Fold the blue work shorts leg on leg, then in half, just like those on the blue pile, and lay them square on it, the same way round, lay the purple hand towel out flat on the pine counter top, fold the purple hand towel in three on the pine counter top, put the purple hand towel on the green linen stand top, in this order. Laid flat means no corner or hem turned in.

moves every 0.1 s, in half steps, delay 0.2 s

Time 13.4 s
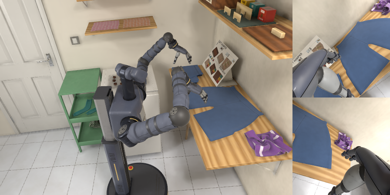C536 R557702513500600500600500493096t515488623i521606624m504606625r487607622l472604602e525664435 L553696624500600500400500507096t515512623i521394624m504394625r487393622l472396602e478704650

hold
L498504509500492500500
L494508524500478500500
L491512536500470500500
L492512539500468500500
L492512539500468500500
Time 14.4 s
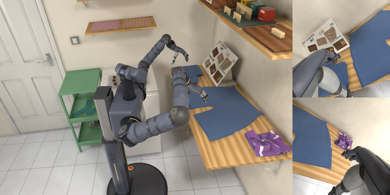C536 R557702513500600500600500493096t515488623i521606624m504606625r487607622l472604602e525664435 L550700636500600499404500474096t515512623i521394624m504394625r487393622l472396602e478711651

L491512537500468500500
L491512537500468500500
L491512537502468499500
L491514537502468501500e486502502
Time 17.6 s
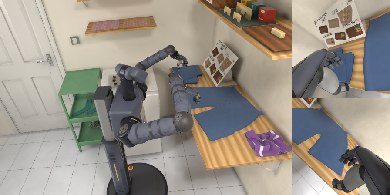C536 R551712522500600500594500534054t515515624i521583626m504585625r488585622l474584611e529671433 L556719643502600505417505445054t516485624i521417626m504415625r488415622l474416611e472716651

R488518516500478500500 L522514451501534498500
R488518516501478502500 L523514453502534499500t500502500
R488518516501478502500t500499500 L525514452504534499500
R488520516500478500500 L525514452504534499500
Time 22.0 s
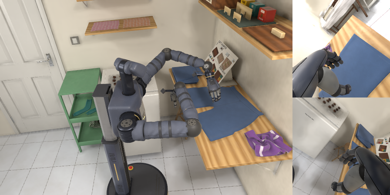C536 R530733550500600500490500600059t515510624i521584626m504584625r488585622l474584611e543696448 L599734560517598502490500599060t515491624i521416626m504416625r488415622l474416611e524677624

R500462500e499460498 L500462500e500460500
R500462500e499460498 L499460498e500460500
R500468500e499464498 L499466498e502464499
R500480500e499476498 L500482500e502474501
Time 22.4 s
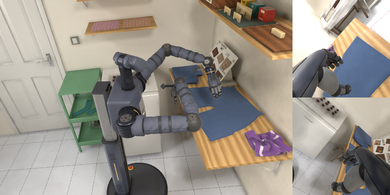C536 R530725550500600500490500600059t515510624i521584626m504584625r488585622l474584611e543688448 L599725560517598502490500599060t515491624i521416626m504416625r488415622l474416611e525668624

R500494500e501492496
hold
hold
hold
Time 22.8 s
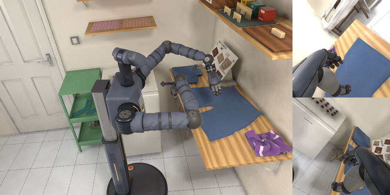C536 R530722550500600500490500600059t515510624i521584626m504584625r488585622l474584611e543682448 L599722560517598502490500599060t515491624i521416626m504416625r488415622l474416611e525663624

hold
L498496501
L499496504500498500500
L499496513498496501500
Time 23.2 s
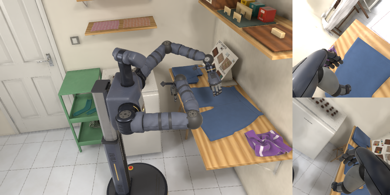C536 R530721550500600500490500600059t515510624i521584626m504584625r488585622l474584611e543682448 L599722560517598502490500599060t515491624i521416626m504416625r488415622l474416611e525663624

L498494523498492499500
L497492534497490497500e475496521
L496490540495488495500e467494525
L494488547493484496500e462496529
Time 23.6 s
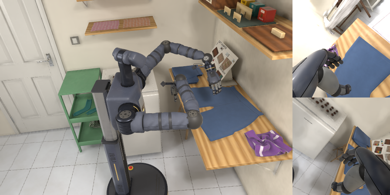C536 R530721550500600500490500600059t515510624i521584626m504584625r488585622l474584611e543682448 L599721564518598502486501599060t515491624i521416626m504416625r488415622l474416611e523663626

L492488556491482496500e453500535
L490488563488480495500e450500536
L487488568488478495500e442508540
L484488573488476495500e440512539
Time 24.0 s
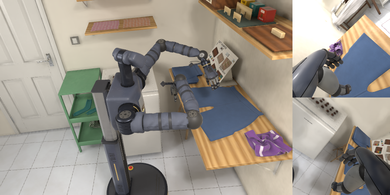C536 R530721550500600500490500600059t515510624i521584626m504584625r488585622l474584611e543682448 L597719575521598498474508596060t515491624i521416626m504416625r488415622l474416611e515663632

L485488574488476493500e437516537
L485488574488476493500e439522535
L485492574486478493500e440530532
L484496573486478493500e441532528
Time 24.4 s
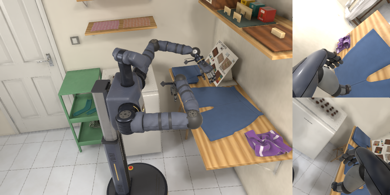C536 R530721550500600500490500600059t515510624i521584626m504584625r488585622l474584611e543682448 L595716590527596493458518589060t515491624i521416626m504416625r488415622l474416611e502665641

L483502567484478494500e443542526
L482508557480480495500e446552523
L485514543478482495500e451560519
L489520528476486494500e462570514
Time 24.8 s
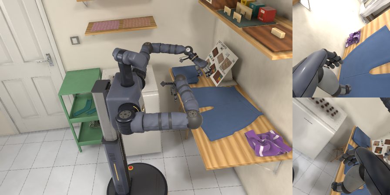C536 R530721550500600500490500600059t515510624i521584626m504584625r488585622l474584611e543683448 L591716605533593486446531578060t515491624i521416626m504416625r488415622l474416611e489673647

L492526510474488495500
Re502500499 L497530497474492496500e482580503
R499500498 L501532487479496497500e497578497
L507536480483502498500e508576492
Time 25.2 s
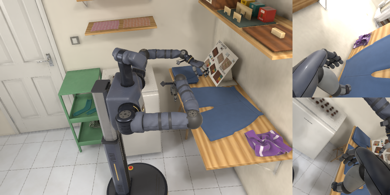C536 R530721550500600500490500600059t515510624i521584626m504584625r488585622l474584611e543682448 L589720609539588473439547565060t515491624i521416626m504416625r488415622l474416611e480687650

L511546480488506503500e520564489
L515542479493508504500
L517542471497510505500
L518540460500514506500e542542480
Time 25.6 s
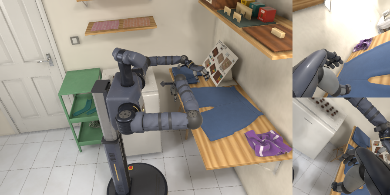C536 R530721550500600500490500600059t515510624i521584626m504584625r488585622l474584611e543683448 L591728605538585462441553560060t515491624i521416626m504416625r488415622l474416611e481703649

L522534451502516506500e550532478
L524528444503518505500e555526475
L524524436505520505500e559518474
L526518433507522504500e563512471
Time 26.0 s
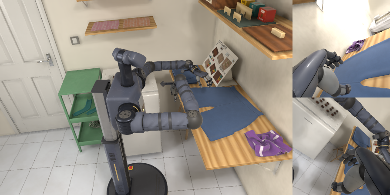C536 R530721550500600500490500600059t515510624i521584626m504584625r488585622l474584611e543683448 L594736598531586459444551565060t515491624i521416626m504416625r488415622l474416611e490712645

L525510431509522502500e565504470
L523504432513522501500e562498469
L522500434515522500500e562490469
L520496437516522500500e562484467
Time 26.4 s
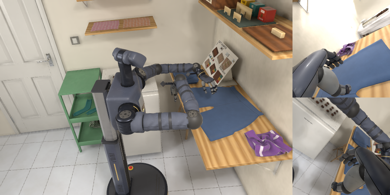C536 R530721550500600500490500600059t515510624i521584626m504584625r488585622l474584611e543683448 L600740582520589460456545577060t515491624i521416626m504416625r488415622l474416611e504715638

L520490443518520499500e558476468
L519486447520518499500e554470469
L517484454520518499500e548466471
L514484461520516497500e544466472
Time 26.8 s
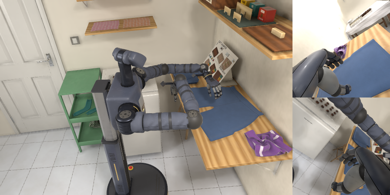C536 R530721550500600500490500600059t515510624i521584626m504584625r488585622l474584611e543683448 L604739569515594469469534589060t515491624i521416626m504416625r488415622l474416611e517712631

L516480467522514496500e538462473
L514480474522512496500e536464474
L513478478520510497500e531466475
L512480482517510495500e525466479
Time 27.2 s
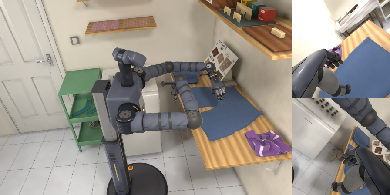C536 R530721550500600500490500600059t515510624i521584626m504584625r488585622l474584611e543683448 L608736561514598482480520596060t515491624i521416626m504416625r488415622l474416611e527704625

L511480487517508495500e523468479
L508482492515506496500e515472486
L506484492512504497500e511474489
L505488495510504497500
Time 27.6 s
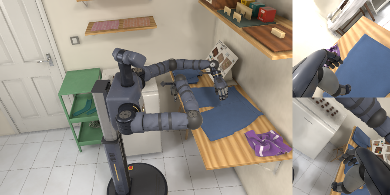C536 R530721550500600500490500600059t515510624i521584626m504584625r488585622l474584611e543683448 L610732558515599495487507599060t515491624i521416626m504416625r488415622l474416611e533697620

L505490497508504498500
L504492499506502498500
hold
hold
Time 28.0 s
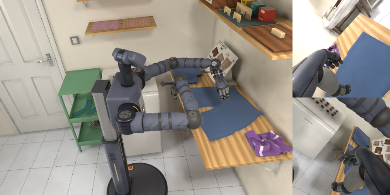C536 R530721550500600500490500600059t515510624i521584626m504584625r488585622l474584611e543683448 L612729558517599501490501600060t515491624i521416626m504416625r488415622l474416611e535693618

hold
R492514517 L475508498
R486528533 L452516498
R480534542 L442520501
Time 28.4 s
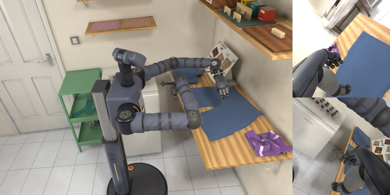C536 R530722550500600500490500600059t515510624i521584626m504584625r488585622l474584611e543683448 L611729558517598502490500599060t515491624i521416626m504416625r488415622l474416611e536693617

R480534542502500499500 L440520501500500500500e467502538
R481536538 L442520499e466498536
R483534536 L443518496
R483534538e499510542 L441520497
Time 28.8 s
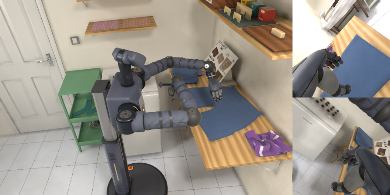C536 R526729559500600500490500600059t515510624i521584626m504584625r488585622l474584611e543686456 L599734558518598502490500599060t515491624i521416626m504416625r488415622l474416611e529694625

R483532538e498506538 L446520498
R488520524 L465512501
L487504499
hold
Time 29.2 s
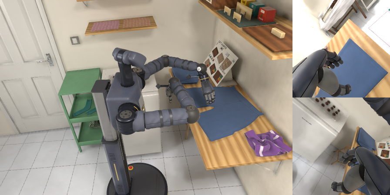C536 R523736567500600500490500599059t515510624i521584626m504584625r488585622l474584611e543688464 L587738557518598502490500599060t515491624i521416626m504416625r488415622l474416611e521695632

hold
hold
hold
R499500502
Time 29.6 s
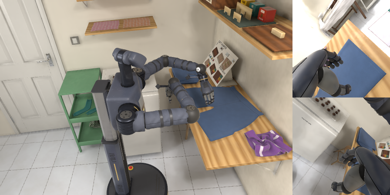C536 R523736567500600501490499600059t515510624i521584626m504584625r488585622l474584611e543688465 L587738557517598502490500599060t515491624i521416626m504416625r488415622l474416611e521695633

L501498502
hold
L500500500
hold
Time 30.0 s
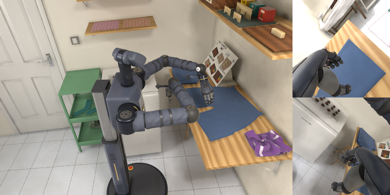C536 R523736567500600501490499600059t515510624i521584626m504584625r488585622l474584611e543688465 L587738557517598502490500600060t515491624i521416626m504416625r488415622l474416611e521695633

hold
B500500502
B501500509
B501500518
B501500528
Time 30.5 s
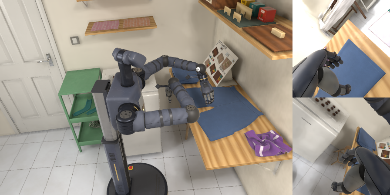C536 R523736567500600501490499600059t515510624i521584626m504584625r488585622l474584611e543688465 L587738558517598502490500599060t515491624i521416626m504416625r488415622l474416611e520695633

R497500503 L499500504 B502500538
R497498503 L497498505 B503500547
B503500554
R501500502 B504500560
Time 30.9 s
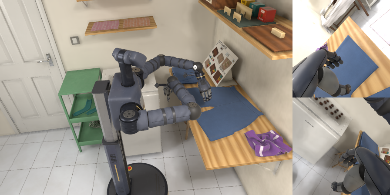C536 R519736573500600501482499598059t515510624i521584626m504584625r488585622l474584611e547688473 L584738568517598503482500598060t515491624i521416626m504416625r488415622l474416611e512695638

R498500501500498500500 B504500567
L498500501 B504500573
B504500577
B505500579
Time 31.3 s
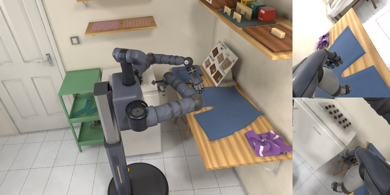C536 R509736585500600501465499594059t515510624i521584626m504584625r488585622l474584611e554688491 L574738592516598506465500594060t515491624i521416626m504416625r488415622l474416611e490695648

B505500581
B505500583
B505500583
B505500581
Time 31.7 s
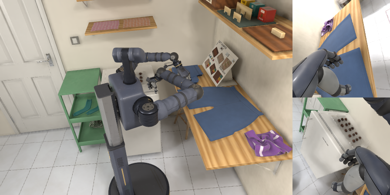C536 R492736597500600500444499583059t515510624i521584626m504584625r488585622l474584611e558688517 L553738619514598510444500583060t515491624i521416626m504416625r488415622l474416611e459695654

B505500578
B504500574
B504500569
B504500563
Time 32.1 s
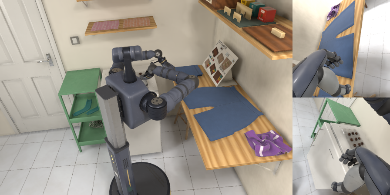C536 R473736606500600500426500567059t515510624i521584626m504584625r488585622l474584611e556688543 L527738642512598513426500567060t515491624i521416626m504416625r488415622l474416611e427695653

B504500556
L502500499 B503500549
B502500540
B502500531
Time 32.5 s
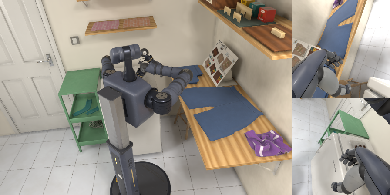C536 R456736609500600500414500551059t515510624i521584626m504584625r488585622l474584611e550688564 L503738655509598515415500552060t515491624i521416626m504416625r488415622l474416611e403695647

L503498497 B501500521
R504500499 B501500512
R504500499500502500500 L504500499 B503500504
B511500500
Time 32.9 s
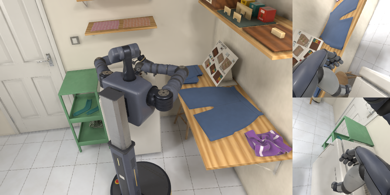C536 R448736609500600500410500543059t515510624i521584626m504584625r488585622l474584611e546688574 L490738659508598516410500543060t515491624i521416626m504416625r488415622l474416611e391695641

R502500501 B524500499
B537500500
B548500501
B556500502
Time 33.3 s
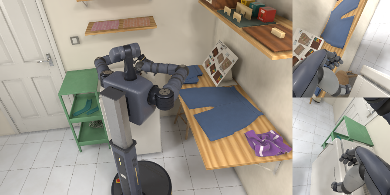C536 R450736612500600501410500543059t515510624i521584626m504584625r488585622l474584611e548688578 L492737662508598516410500543060t515491624i521416626m504416625r488415622l474416611e393695645

B561500502
B563500501
B562500501
B557500501
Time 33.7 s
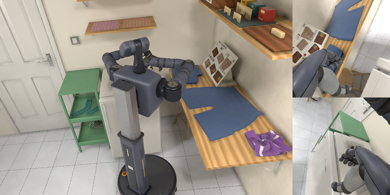C536 R464736632500600500410500543059t515510624i521584626m504584625r488585622l474584611e562688597 L505738682507598516410500543060t515491624i521416626m504416625r488415622l474416611e406695664

B549500500
B539500500
B527500500
B514500500
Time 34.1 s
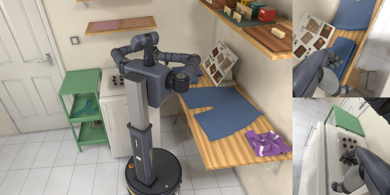C536 R478737653499600500410500543059t515510624i521584626m504584625r488585622l474584611e576688617 L520738703507599515409500542060t515491624i521416626m504416625r488415622l474416611e420695684

B504500496
B500500488
B500500476
R504500501 L506500498 B502500465
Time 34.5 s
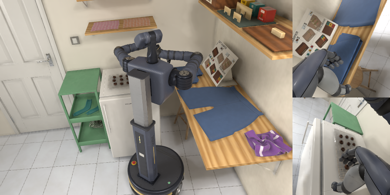C536 R482736659500600500410500543059t515510624i521584626m504584625r488585622l474584611e580688623 L524738709507599515409500543060t515491624i521416626m504416625r488415622l474416611e425695690

B503500456
B504500448
B504500441
B504500434
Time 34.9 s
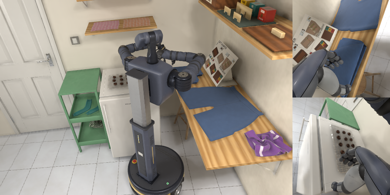C536 R491736659500600500414500551059t515510624i521584626m504584625r488585622l474584611e585688615 L537738705509598515414500551060t515491624i521416626m504416625r488415622l474416611e437695696

R501498498 L501498498 B504500429
B505500424
B505500421
B506500419
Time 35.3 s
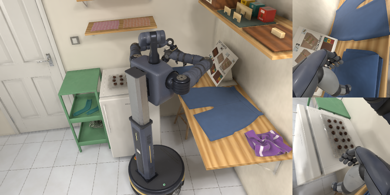C536 R510736658500600500425500566059t515510624i521584626m504584625r488585622l474584611e594688597 L564737694512598513425500566060t515491624i521416626m504416625r488415622l474416611e464695705

R499500498 B506500419
B505500420
B505500423
B505500427
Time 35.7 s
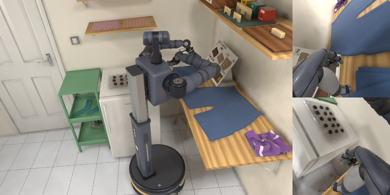C536 R533736653500600500443500582059t515510624i521584626m504584625r488585622l474584611e600688573 L594738675514598510443500582060t515491624i521416626m504416625r488415622l474416611e500695709

B505500432
B504500439
B503500447
B503500456
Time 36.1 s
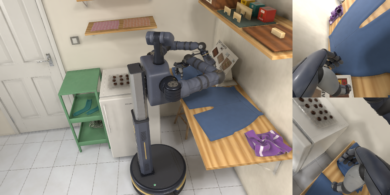C536 R553736642500600500462500593059t515510624i521584626m504584625r488585622l474584611e601688550 L617738651516598507462500593060t515491624i521416626m504416625r488415622l474416611e532695705

R496500501 B503500465
L499500502 B502500475
R499500502 B501500486
L497500505
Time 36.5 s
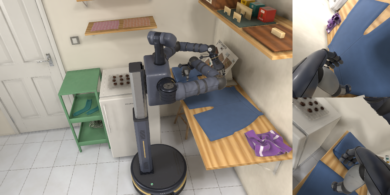C536 R563736634500600501476499597059t515510624i521584626m504584625r488585622l474584611e598688536 L628737633517598504475500597060t515491624i521416626m504416625r488415622l474416611e552695698

L497498503500500500500
hold
hold
hold
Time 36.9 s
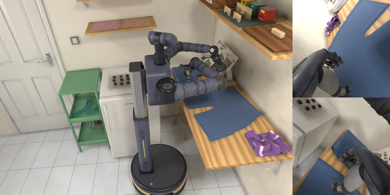C536 R565736632500600500478500598059t515510624i521584626m504584625r488585622l474584611e597688533 L630738630517598504478500598060t515491624i521416626m504416625r488415622l474416611e555695697

R498510501 L503502495498484499500
R495520503 L504502493496468499500
R493526506 L506502492494462500500
R493526506 L508502492493462498500
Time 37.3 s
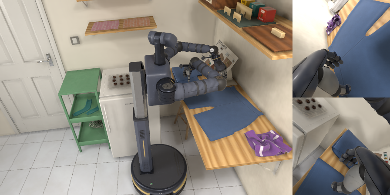C536 R565737632500600501478500598059t515510624i521584626m504584625r488585622l474584611e597689534 L630738630517598504474501596060t515491624i521416626m504416625r488415622l474416611e554695697

R495524505 L509504494495464497500
R495524503 L509504494495464497500
R495524503 L509504494493462498500
R495524503502498499500e497532503 L509504494493462498500
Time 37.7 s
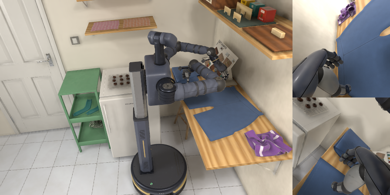C536 R563742634500600500478500598059t515510624i521584626m504584625r488585622l474584611e597692535 L632738629517598505448505585060t515491624i521416626m504416625r488415622l474416611e552695699

R495524505e496540501 L511504495494462500500
R497524505e495536503 L511506495494462500500
R497524505e493532506 L511506495495462497500
R493524506e493534504 L512506497495462497500
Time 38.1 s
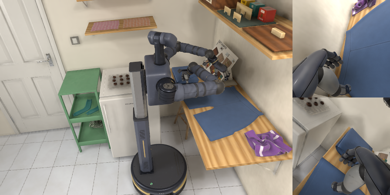C536 R562748635500600501477499597059t515510624i521584626m504584625r488585622l474584611e596698536 L634739628516599505426509567060t515491624i521416626m504416625r488415622l474416611e552696698

R493524506e493534504 L512506497493462498500
R495524503e492534502 L512506499493462498500
R495524503e492534500 L514506498496462499500
R495524505e490532503 L514506498496462499500
